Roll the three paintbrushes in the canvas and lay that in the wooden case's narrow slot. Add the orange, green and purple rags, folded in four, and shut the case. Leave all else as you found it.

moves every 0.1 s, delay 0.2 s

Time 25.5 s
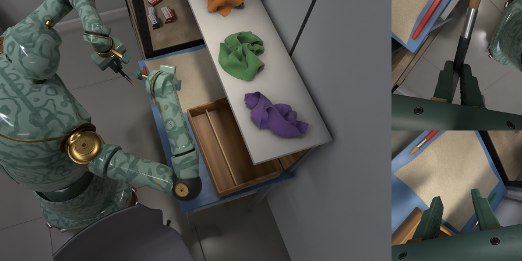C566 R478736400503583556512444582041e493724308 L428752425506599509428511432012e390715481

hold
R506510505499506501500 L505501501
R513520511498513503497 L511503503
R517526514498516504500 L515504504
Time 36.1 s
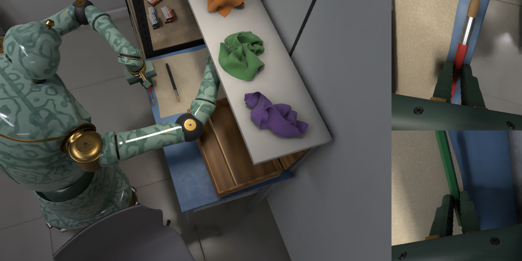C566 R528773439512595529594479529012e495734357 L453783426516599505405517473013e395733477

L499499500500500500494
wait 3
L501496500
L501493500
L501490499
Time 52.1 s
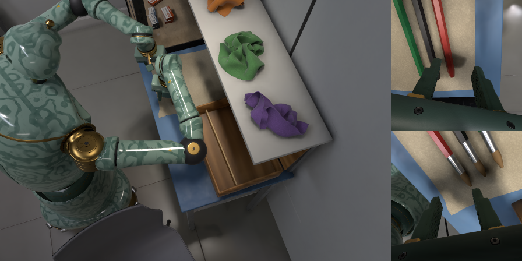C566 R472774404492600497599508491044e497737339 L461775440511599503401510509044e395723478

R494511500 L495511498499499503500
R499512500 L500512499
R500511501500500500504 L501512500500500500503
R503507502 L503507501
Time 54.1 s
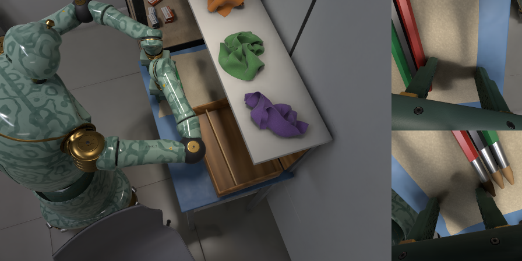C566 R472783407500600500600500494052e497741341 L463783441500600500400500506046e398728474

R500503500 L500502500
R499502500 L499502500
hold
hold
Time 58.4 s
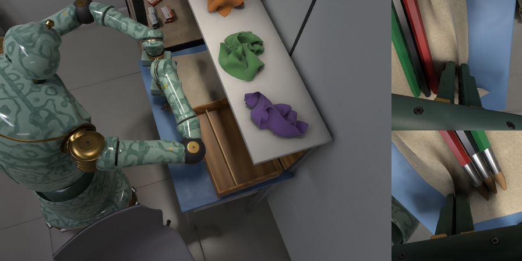C566 R473783407500600500600500494002e497741340 L463784440500600500400500506002e399728473

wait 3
R500499499 L500499500
R501495500500500501500 L501495500501500498500
R502490500 L501491501501500497500
R502488500499500501500 L501488501501500497500
R502488500499500502500 L502488500501499497500
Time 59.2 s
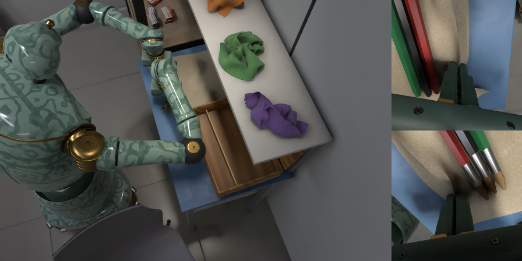C566 R474783407499600500600501494002e497741340 L464783440501600500400501506002e399728473

R502489500 L502489500501499497500
R502491500500500501500 L501491500501500497500
L500495500
hold
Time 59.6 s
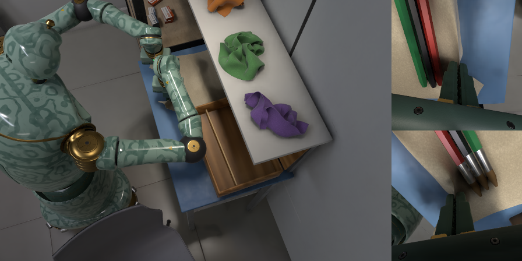C566 R475778408497600499600503494002e497738340 L465779441505600501400505505002e398725474

hold
hold
R499499499
hold
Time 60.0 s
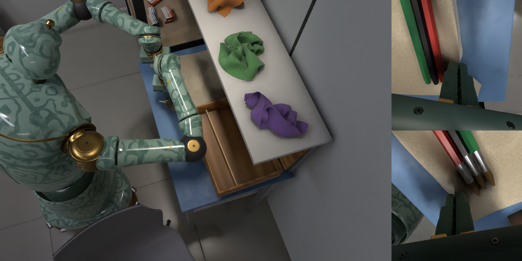C566 R475777408497600499600503494002e497738340 L465778441507600502400507506002e398725475

hold
hold
hold
hold
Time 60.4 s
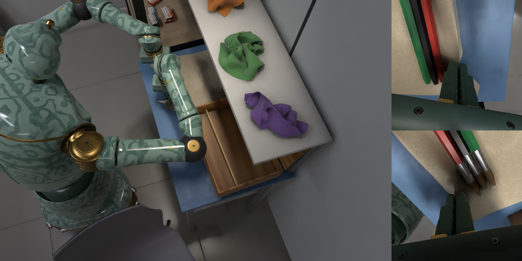C566 R475777408497600499600503494002e497738340 L465778441507600502400507506002e398725475

R503496500499500503500 L503495502501500498500
R507492501498500506500 L507491503502500496500
R509489502497500507500 L509489504502500494500
R509489502498499506500 L508490504502500494500
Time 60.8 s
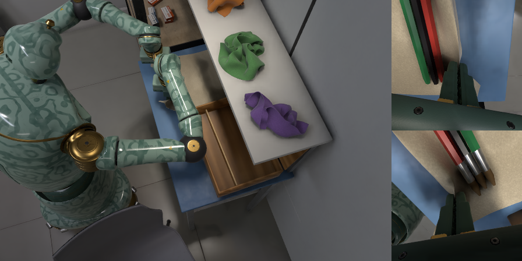C566 R475777408495600499600504494002e497737340 L465777441508600502400508506002e398724475

R510492503498499507500 L509492505502499493500
R512495503497499509500 L512494506503499492500
R513497503497500509500 L513496506503499492500
R514497503497500509500 L513497506503500492500
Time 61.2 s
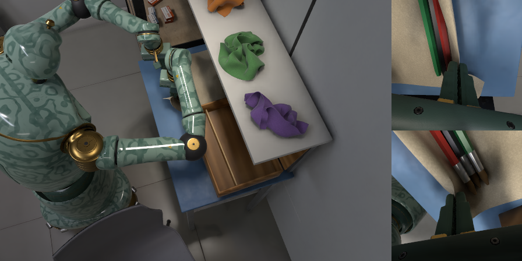C566 R480773409485599496599515494002e497735341 L469773443517599505402516506002e397723475

R514500502497499509500 L513500506503500491500
R514503503497499509500 L513503506503499491500
R514505504497499509500 L513505506503499490500
R513504503497499508500 L512504505503499491500
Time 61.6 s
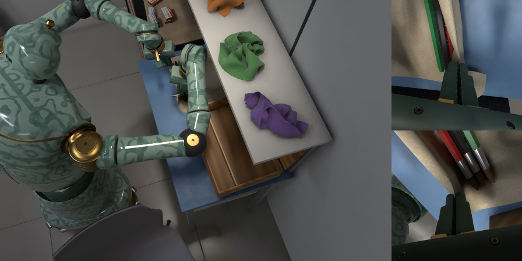C566 R485772410472596492596528494002e497733344 L475772445528596508404528506002e397724476

R508502501 L507502504502499494500
R503501499
R501500498500500500500 L500500501
Le500504499
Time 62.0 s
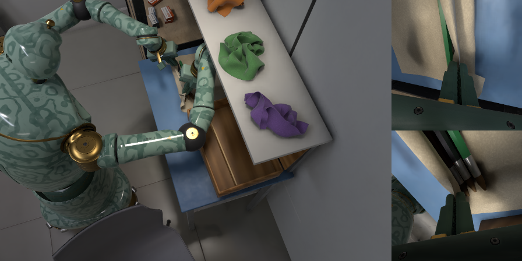C566 R490773412461591489592538494002e497732348 L480774447539592511408538506002e396727476

L499500501
hold
hold
hold
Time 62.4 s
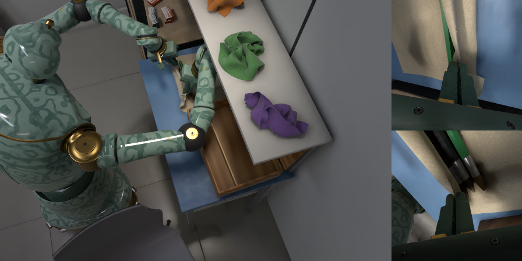C566 R491773412461591489592539494002e496732348 L480774446539591511408539506002e396728476

hold
hold
hold
hold
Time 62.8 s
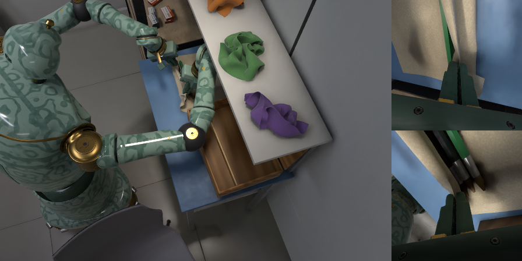C566 R491773412461591489592539494002e497732348 L480774446539591511408539506002e396728476

R505502501499499500500 L505502503501499498500
R511504502499499501500 L510504505502499495500
R514505503499500502500 L513505506502499493500
R514505503499500502500 L513505505502499492500
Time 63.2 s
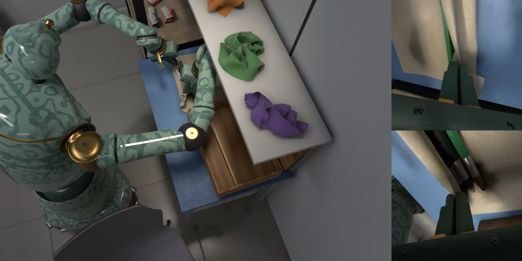C566 R491774412461591489592539495002e496732349 L481774447540591512408540505002e396729476

R514506503 L513505505502499493500
R513507503 L513506505502499493500
R513507503 L513507504502499493500
R512507503 L511507504502498493500
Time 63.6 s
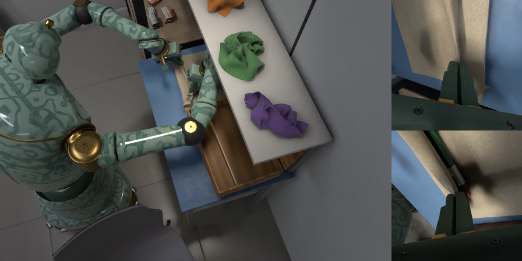C566 R497776414458590488591542495002e496731353 L487776449549586514413549505002e397732476

R508504502 L507504503502499495500
R503502500
hold
hold
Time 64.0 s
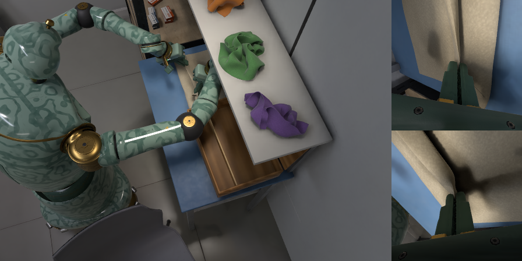C566 R502778416458590488591542495002e495731357 L491779450556581517417556505002e397736475

hold
hold
hold
hold
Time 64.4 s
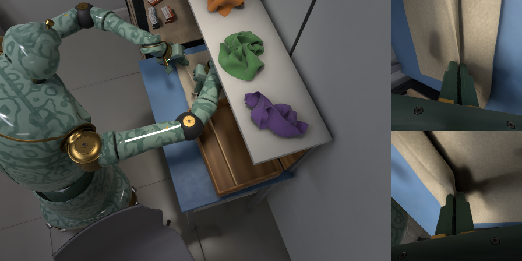C566 R502779416458590488591542495002e495731357 L492779450557581517418557505002e397736475

hold
R501499500499500500510
R502499500499500500516
R502500500
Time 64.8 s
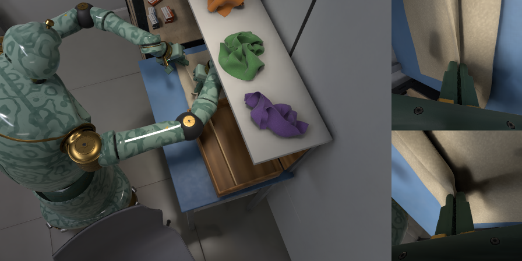C566 R502779416458590488591542495002e495731357 L491779450557581517418557505002e397736475

R503499500500500499506
R505495502501500497500
R507491504502500494506
R508488504502501493500
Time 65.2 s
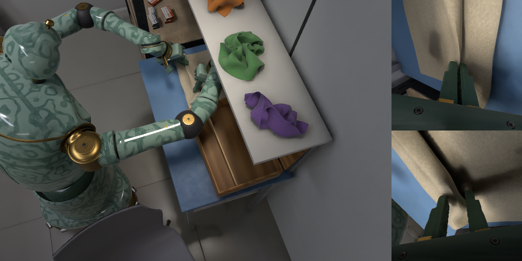C566 R503778416458590487591541494024e494731358 L491779450556581517418556505002e397736475

R508487504502500492510
R503487503504497491500
R498487503505493490510e503498489
R495485503506491490500 Le501497500
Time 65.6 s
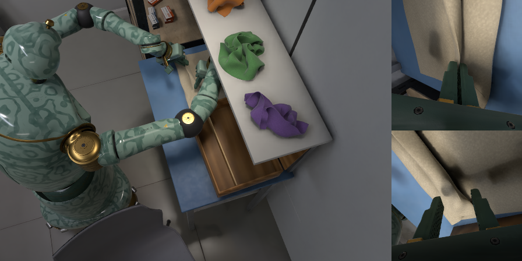C566 R507774418468594490595531496040e494727358 L491779450556581517418556505002e397736475

R494486503506491490500
R496491501
R498496500501498498500
hold
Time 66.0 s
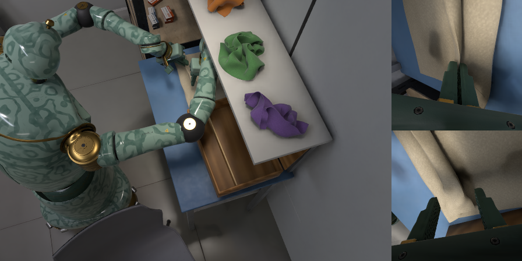C566 R505768419483598495598517509050e496726353 L491779450556581517418556505002e397735475

hold
hold
hold
hold
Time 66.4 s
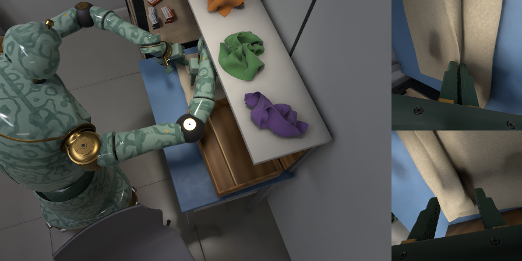C566 R505768419484598495598517510050e496726353 L491779450556581517418556505002e397735475

R499500499501500499500 L501499500500500500510
R499500499501499498500 L502498500500500499514e501495500
R498500499 L502499501
R498500500500499498500 L502499502500499499505
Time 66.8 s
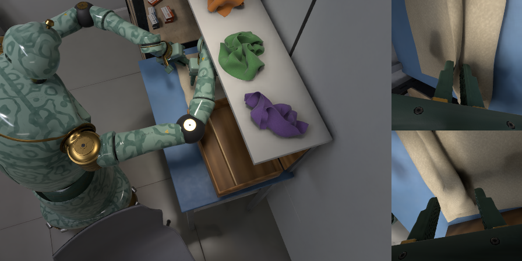C566 R505768419484599496598516510050e496726352 L492778450557581517418557505015e397735475

R498500499501499498500 L502495501
R497500499501499498500 L502490500501500498504
R497500499501499498500 L502487499
R498500499 L500488500500500499508
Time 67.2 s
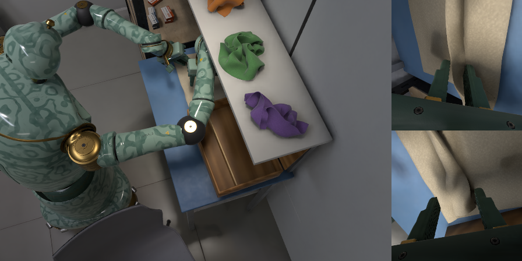C566 R504768418487599496598513511050e496726351 L493777451558580517419558504024e397733475

R498500499501499498500 L495486499501502501500
R498499499501499498500 L489484498503504502508
R497499499501499498500 L486483497504505503500
R497500499501498498508 L486484496503506504508
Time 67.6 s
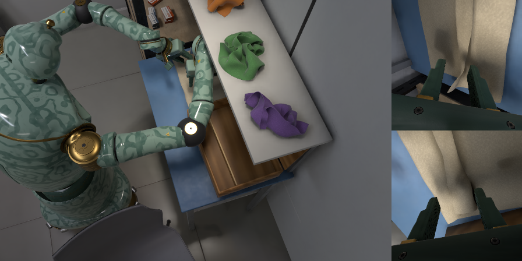C566 R503769418490599497599510513050e496727350 L492772450558579517419558507040e397730475

R496500501501497496500 L483487496504509506500
R494500504502496494507 L478489494505511507508
R492499506502495493500 L476490494506512507500
R492500506502495493508 L476490494505512507508
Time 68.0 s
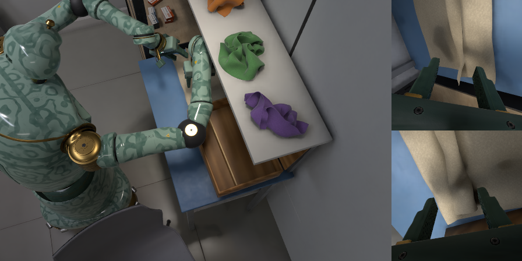C566 R502769418495600498598506516065e497727349 L485766449555582516417552520056e394724478

R493500506502495492500 L477491494505512508500
R493500505503495492507 L476491494505513508508
R493499505503495493500 L476491494506513508500
R494499505502495493500 L476490495505512507508
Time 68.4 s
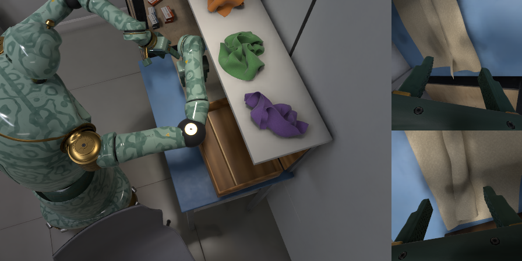C566 R499769421506600501597494524080e496727349 L475762447549586514417541538072e390717481

R495500503 L477490494505512507500
L477491494505512507505
L479493493504513507500
R500499500 L482494493503514506505
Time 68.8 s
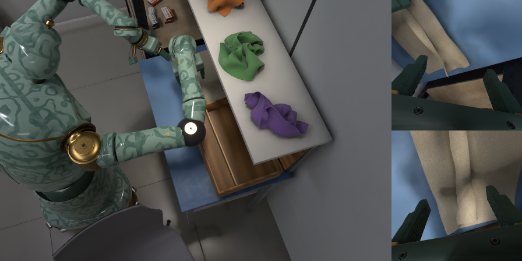C566 R497769423513599504595486528080e496727350 L466758444543590512422530556085e386711483

L483495493502514504500
L483496492501514504505
L483496492501514505500
L484495492501515505505e495499503
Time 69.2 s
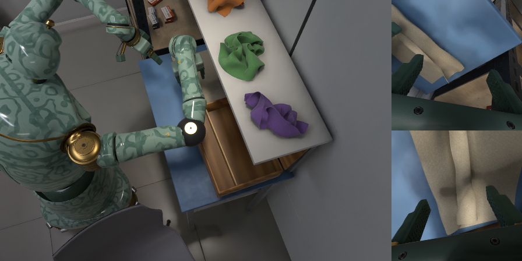C566 R497769423513599504595486528080e496727350 L458756442538592508433522571095e383707484

L484495492501515504500
L483496493502514504505
L483495493502514504500
L483495492502514505505
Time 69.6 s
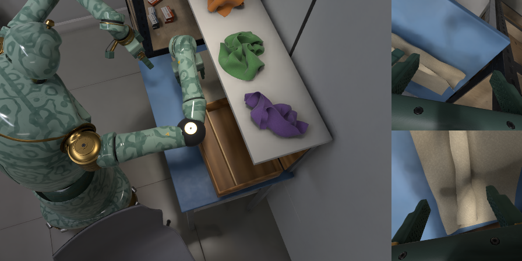C566 R497769423513599504595486528080e496727350 L451754439534594502449516584105e380706486

L483496492501514505500
L484497493501513504500
L489497496501508503500
L495498498500503501500
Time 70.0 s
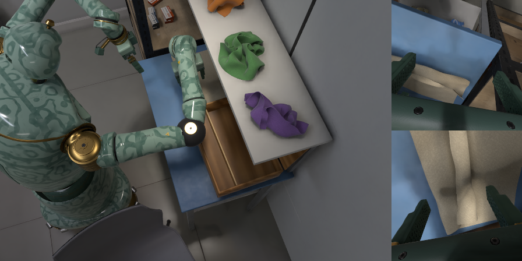C566 R497769423513599504595486528080e496727350 L444753436528596498467512594110e378704487

hold
L500500499500500500500
hold
R499500501500499500510
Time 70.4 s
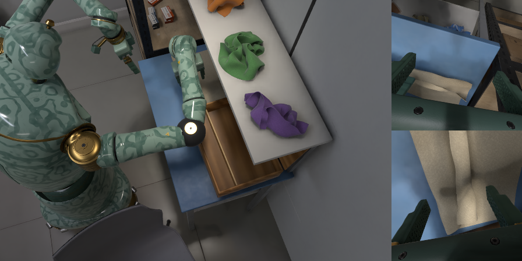C566 R497769423513599504595486528080e496727350 L442752435526596497471511595110e377703487

R496504508500499502500
R494508517499500504510
R492510522498500505500
R492512522498500506500
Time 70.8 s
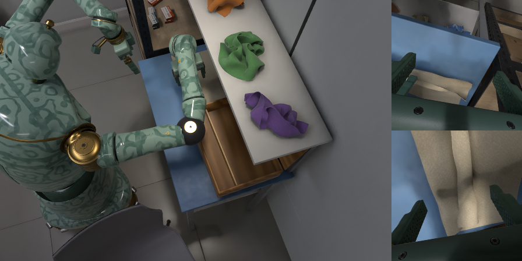C566 R496770425511599504595488529099e496727351 L442752435526597497471510595110e377703487

R494517516498500506500
R496521510498500506500
R498518504
R499511501500500501503
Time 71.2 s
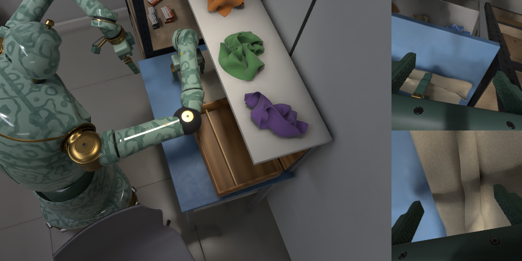C566 R494777433503600500596498529100e493730361 L442752435526597497471510595110e377703487

R499507500
R499506500501500500496
hold
R499501499
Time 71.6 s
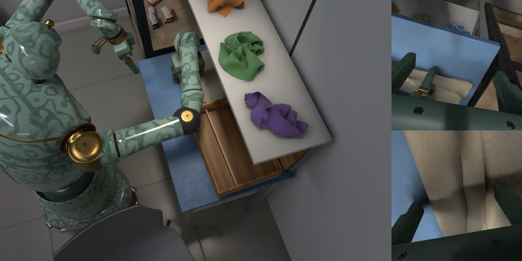C566 R493782434500600499596500529100e493733363 L442752435526597497471510595110e377703487

R498499498
R497499498500500500496
hold
R498500499500500500496
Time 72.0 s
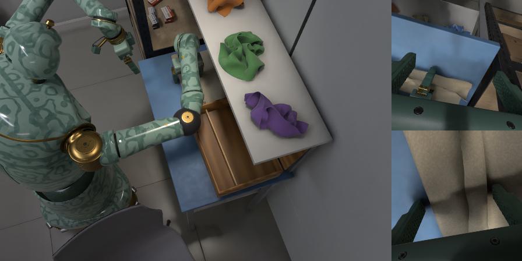C566 R493782434500600500596500529092e493734362 L442752435526597497471511595110e377703487

R498500499
R497499499500500500496
R497499499
R498499499500500500496
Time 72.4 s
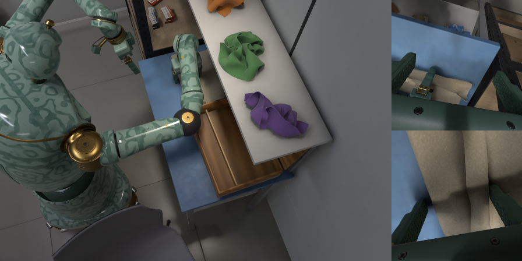C566 R492783434500600500596500529084e493734362 L442752435526597497471511595110e377703487

hold
R499499499500500500496
hold
R499499500500500500496
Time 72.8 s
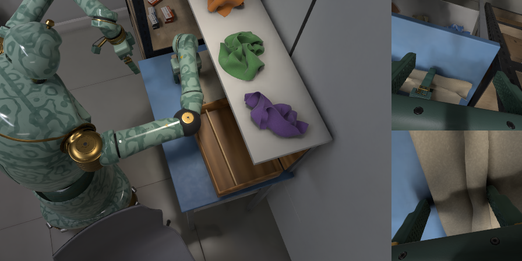C566 R492783434500600500596500529076e493734361 L443752435526597497471511595110e377703487

hold
R499500500500500500496
hold
R500499499500500500496
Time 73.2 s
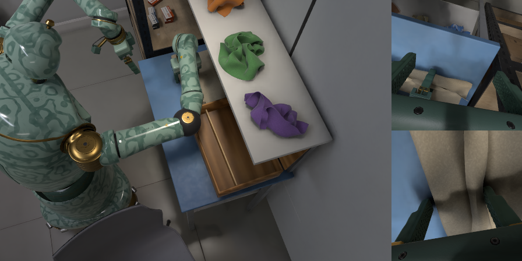C566 R492782434500600500596500529068e493734362 L442752435526597497471511595110e377703487

hold
R500499500500500500496
hold
R499499500500500500496
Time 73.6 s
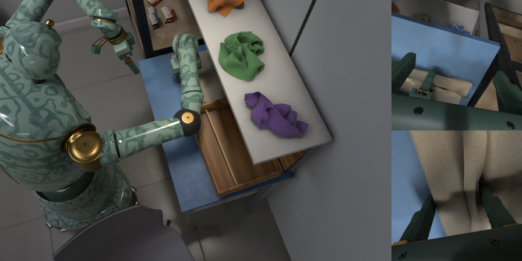C566 R492782433500600500596500529060e493734361 L442752435526597497471511595110e377703487

hold
R499499499500500500496
hold
hold
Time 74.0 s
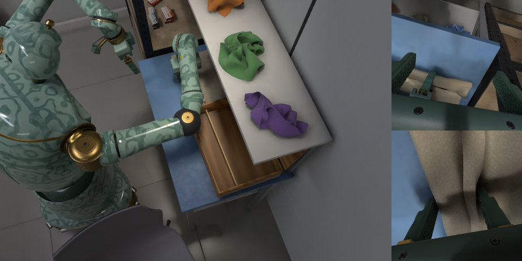C566 R492782434500600500596500529052e493734362 L442752435526597497471510595110e377703487

R500500500
R500500500500500500496
hold
R500499499500500500496
hold
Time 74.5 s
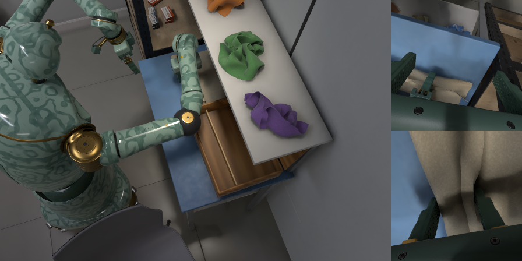C566 R492783434500600500596500529048e493734362 L442752435526597497471511595110e377703487

R499499500500500499496
hold
R499499500500500500496
hold
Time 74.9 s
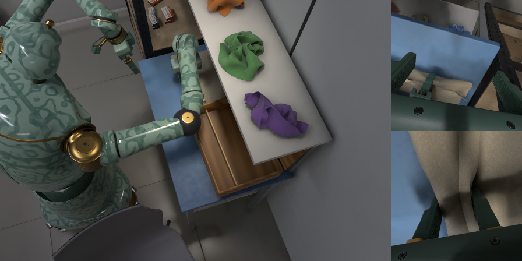C566 R492782434500600500596500529041e493734362 L443752435526597497471510595110e377703487

R500500499500500500496
hold
hold
hold
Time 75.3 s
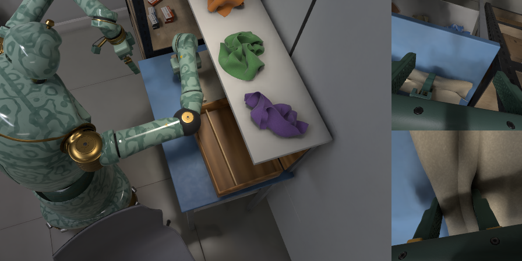C566 R492782434500600500596500529040e493734362 L442752435526597497471511595110e377703487

hold
hold
hold
hold
